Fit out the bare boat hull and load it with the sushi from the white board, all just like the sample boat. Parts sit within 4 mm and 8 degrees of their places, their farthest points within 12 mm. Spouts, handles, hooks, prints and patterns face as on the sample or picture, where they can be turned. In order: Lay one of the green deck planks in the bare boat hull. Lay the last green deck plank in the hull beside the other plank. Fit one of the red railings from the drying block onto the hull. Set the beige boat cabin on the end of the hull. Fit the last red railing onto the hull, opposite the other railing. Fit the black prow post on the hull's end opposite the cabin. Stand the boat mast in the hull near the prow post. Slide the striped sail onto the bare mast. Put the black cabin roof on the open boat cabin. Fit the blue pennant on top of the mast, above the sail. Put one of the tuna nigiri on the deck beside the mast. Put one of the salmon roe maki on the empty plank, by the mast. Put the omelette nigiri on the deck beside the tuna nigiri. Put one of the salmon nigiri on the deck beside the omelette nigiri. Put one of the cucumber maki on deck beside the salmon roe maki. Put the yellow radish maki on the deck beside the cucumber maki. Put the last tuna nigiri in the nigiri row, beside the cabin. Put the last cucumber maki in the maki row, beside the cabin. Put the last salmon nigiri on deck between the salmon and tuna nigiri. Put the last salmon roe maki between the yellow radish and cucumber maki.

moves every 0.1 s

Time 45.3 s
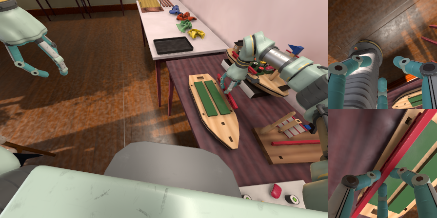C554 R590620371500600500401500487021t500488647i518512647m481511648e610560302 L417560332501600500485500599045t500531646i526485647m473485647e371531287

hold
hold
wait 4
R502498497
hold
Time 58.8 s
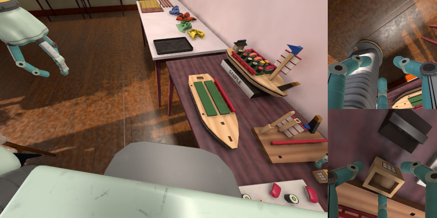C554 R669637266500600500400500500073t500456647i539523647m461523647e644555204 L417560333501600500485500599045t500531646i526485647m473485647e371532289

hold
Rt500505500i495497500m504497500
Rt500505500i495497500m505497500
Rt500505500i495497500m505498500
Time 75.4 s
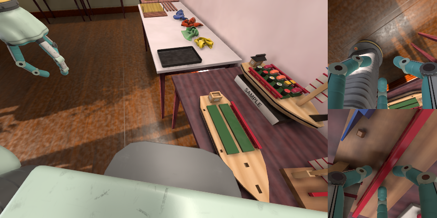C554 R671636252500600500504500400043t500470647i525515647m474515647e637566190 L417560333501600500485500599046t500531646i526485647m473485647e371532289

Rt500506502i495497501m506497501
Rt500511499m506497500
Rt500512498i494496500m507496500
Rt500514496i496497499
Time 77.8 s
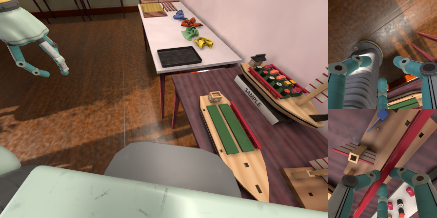C554 R665605255500600500514500401021t500488647i518511647m482511646e638558190 L417560333501600500485500599046t500531646i526485647m473485647e371532289

R455433526500482500500
R451437528500481500500
R446447531500479500500
R442460534499476500500
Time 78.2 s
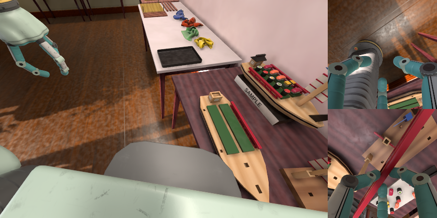C554 R652587263501600500532500405021t500488647i518511647m482511646e641550196 L417560333501600500485500599046t500531646i526485647m473485647e371532289

R436482537499473500500
R433501539499472501500
R432517540500471501500
R432526540500471501500
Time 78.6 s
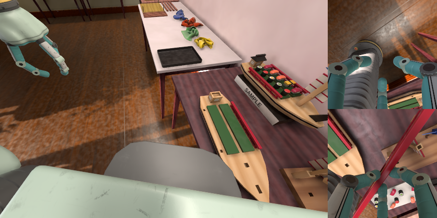C554 R628586277501600499563499422021t500488647i518511647m482511646e646549211 L417560333501600500485500599046t500531646i526485647m473485647e371532289

R432529539501470501500
R432531539500471501500
R432530539500471501500
R432531539500471501500
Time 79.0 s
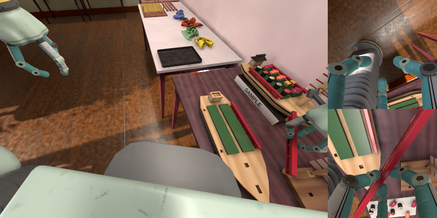C554 R606596290501600499585499447021t500488647i518511647m482511646e647552233 L417560332501600500485500599046t500531646i526485647m473485647e371532288

R432530539501471501500
R433530539501470501500
R433530539501470501500
R434530539500471500500
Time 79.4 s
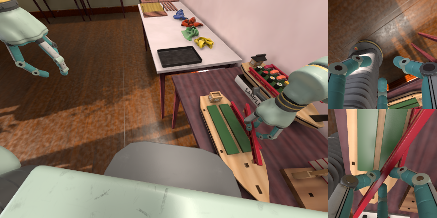C554 R584606304501600500598499479021t500488647i518511647m482511646e642559260 L417560332501600500485500599046t500531646i526485647m473485647e371532288

R436530536500473500500
R441529533500475500500
R452528527501479501500
R465526520501484501500
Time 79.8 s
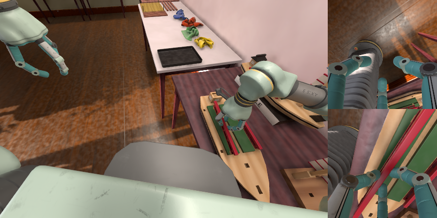C554 R566616314501600499600499506021t500488647i518511647m482511646e629565282 L417560332501600500485501599046t500531646i526485647m473485647e371532288

R478522512501490501500
R488517506501494500500
R495510502
hold
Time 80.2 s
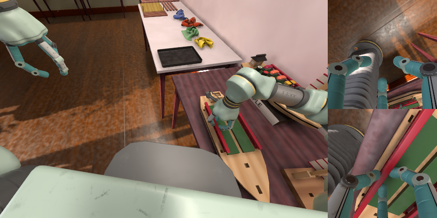C554 R561622317501600500599499514021t500488647i518511647m482511646e625569288 L417560332501600500485500599046t500531646i526485647m473485647e371532288

R500501499
hold
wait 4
R502499498
hold
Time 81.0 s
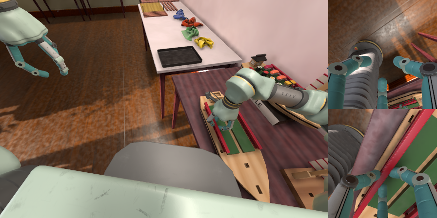C554 R561622317501600500599499514021t500488647i518511647m482511646e625569288 L417560332501600500485500599046t500531646i526485647m473485647e371532288

hold
hold
R501499499500500501500
R501500500500500503500
R501501501500500505500
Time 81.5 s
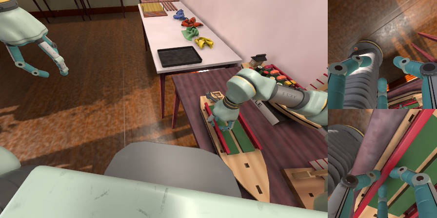C554 R562622317500600500599500514021t500488647i518511647m482511646e625569287 L417560332501600500485500599046t500531646i526485647m473485647e371532288

R502502501500500506500
R502502501500500506500
R502504500500500505500
R500505499
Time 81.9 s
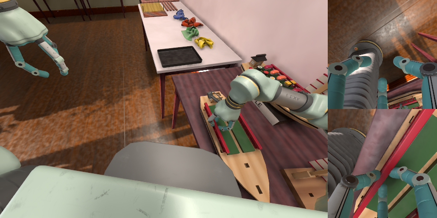C554 R562623318494600500599506514021t500488647i518511647m482511646e627571284 L417560332501600500485500599046t500531646i526485647m473485647e371532288

R500506499
R500506499
R501506499
R501506499
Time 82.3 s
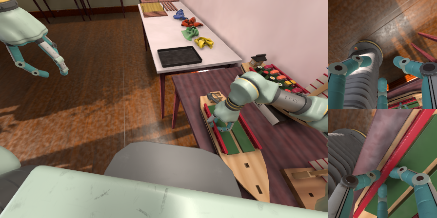C554 R562626318492600500599508514021t500488647i518511647m481511646e627573283 L417560332501600500485500599046t500531646i526485647m473485647e371532288

R501506499
R500506499
R500506499
R500506499
